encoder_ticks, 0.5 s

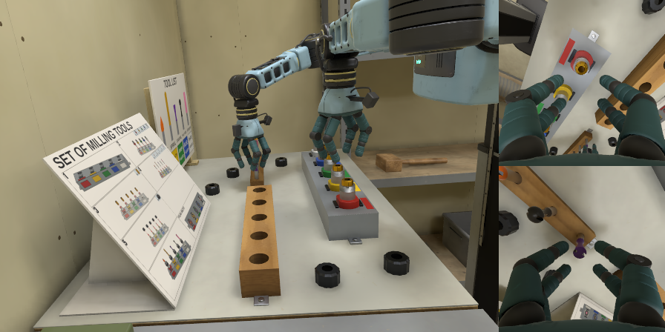R joints 84 32 -100 78 88 -76 -90, 541 -168 78, -1 -1 -100, -72 70 0, 32, tips 19 -24 131, 19 24 131, -19 24 131, -19 -24 131. L joints 91 43 -94 131 89 -87 -62, 335 100 170, 0 -1 -100, 86 51 0, 46, tips 19 30 131, 19 -31 131, -19 -31 131, -19 31 131. Torso joints 716. Base. Camera 474 827 376, 7 -95 -29, -100 -5 -9
3006,2416,908,2930,3050,1178,1026,32,19,-24,131,19,24,131,-19,24,131,-19,-24,131,3089,2540,978,3534,3058,1063,1345,46,19,30,131,19,-31,131,-19,-31,131,-19,31,131,716,0,0,2048

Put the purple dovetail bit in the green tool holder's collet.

2993,2409,905,2915,3042,1193,1020,32,19,-24,132,19,24,131,-19,23,131,-19,-23,131,3089,2540,978,3532,3058,1063,1344,46,19,30,131,19,-32,131,-19,-30,131,-19,31,131,716,0,0,2048
